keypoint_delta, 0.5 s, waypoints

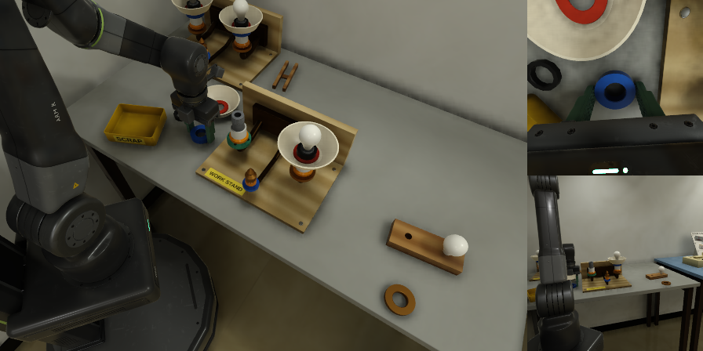R -151 645 575, 0 100 0, 85 0 -53, 56. Camera 661, 2 83 56, 100 -2 0

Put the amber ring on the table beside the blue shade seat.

R500482500485500510517500490
